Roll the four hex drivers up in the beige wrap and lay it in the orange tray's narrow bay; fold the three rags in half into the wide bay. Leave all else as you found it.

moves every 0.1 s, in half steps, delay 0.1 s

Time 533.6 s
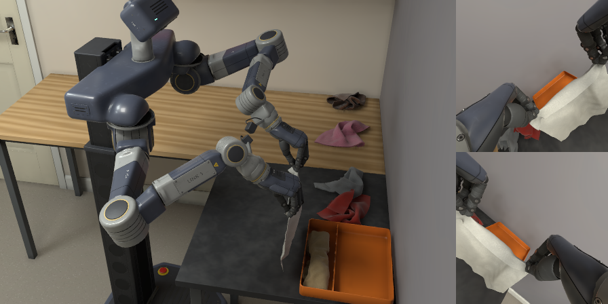C532 R538711515518598502598483494000t514541625i518549625m504552627r487547622l473549609e438690478 L547710562515598491407517534000t514454624i521450626m505452626r488453622l472451609e534652652

hold
hold
R512500503 L512500501
R524502500500500498500 L526502500500500498500
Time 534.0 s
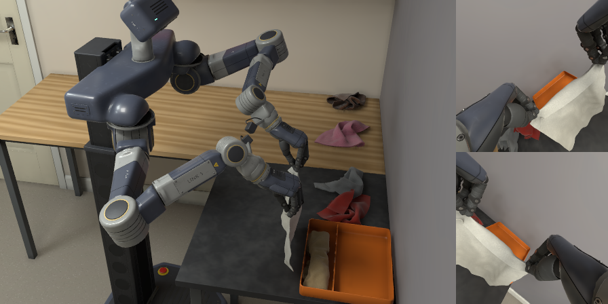C532 R538711515518598502598483494000t514541625i518549625m504552627r487547622l473549609e438690478 L548710562515598491408518534000t514454624i521450626m505452626r488453622l472451609e534652652

R530502500498500498500 L532504500
R530502500498500498500 L528504500498500498500
R528504500 L528504500
R524504500498500496500 L526504502498500496500e502506502
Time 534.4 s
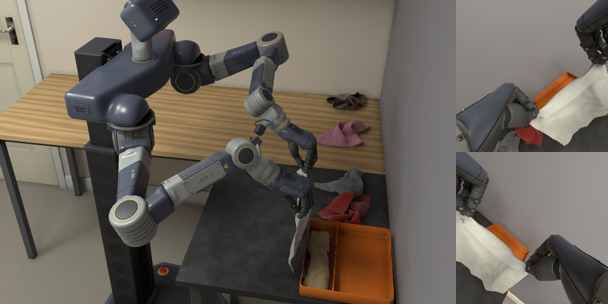C532 R545711515519598502598481494000t514541625i518549625m504552627r487547622l473549609e443690479 L555712561517598491408519534000t514454624i521450626m505452626r488453622l472451609e534654652

R524504500 L524504500e500502500
R524504500 L524504500
R526506498500502496500 L526506498500500498500
R526506498e516500503 L526506500500500496500
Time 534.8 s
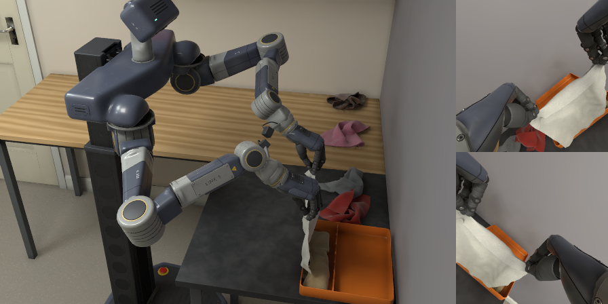C532 R551713514521598501598480494000t514541625i518549625m504552627r487547622l473549609e447691480 L561713561518598490408520533000t514454624i521450626m505452626r488453622l472451609e535655653

R522506500498500498500 L522506498498500496500
R520506500498500496500 L522506500498500496500
R520506500 L522508500
R522506498498500496500 L520508500498500496500
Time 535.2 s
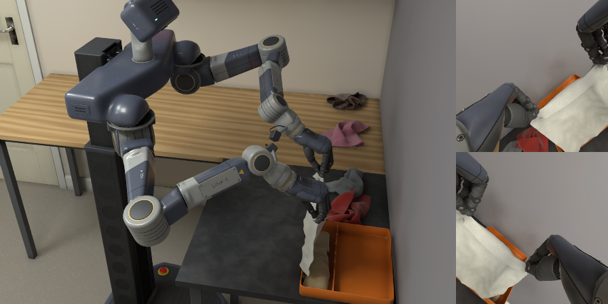C532 R556715513523597501597477494000t514541625i518549625m504552627r487547622l473549609e451691480 L567715560521597490409523533000t514454624i521450626m505452626r488453622l472451609e535657652

R522508498 L520508498
R520510498498500496500 L520508498498500496500e501502492
R518510499 L518510497e501502492
R516512499500500496500 L518510499500500496500e502512494
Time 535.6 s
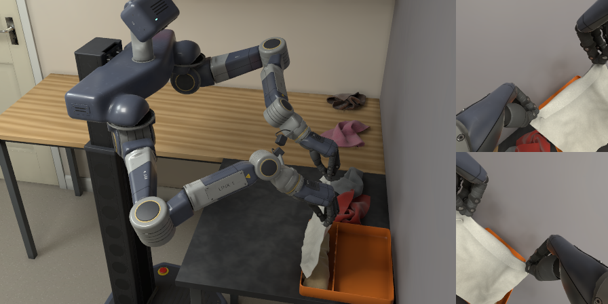C532 R562717512525597500597475494000t514541625i518549625m504552627r487547622l473549609e454693482 L572717559523597489409525533000t514454624i521450626m505452626r488453622l472451609e536659652

R516512499498500496500 L516514499498500496500e504518496
R516512497498500496500 L516514499498500496500e503512492
R516512499498500496500 L516514497498500496500e503512492
R516514497498500496500 L516514497498500496500
